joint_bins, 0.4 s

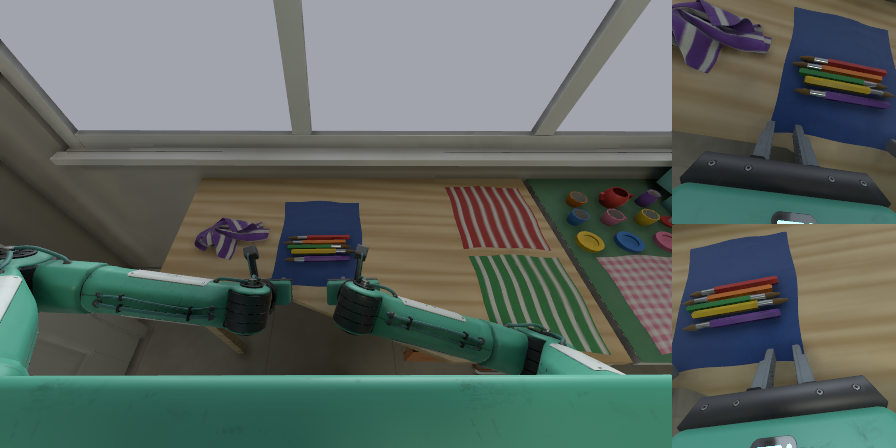R joints 25 23 -71 125 -5 -99 70, 431 -37 770, 62 0 -79, 2 -100 2, 25. L joints 56 45 -103 134 9 -86 99, 428 151 772, 61 -1 -79, 0 -100 1, 27. Torso joints 612. Base. Head 0 52. Camera 129 1 1395, 61 0 -79, 0 -100 0

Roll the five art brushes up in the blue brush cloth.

128 128 128 127 128 129 128 59 127 128 128 128 126 128 128 63 128 128 128 128 128 128
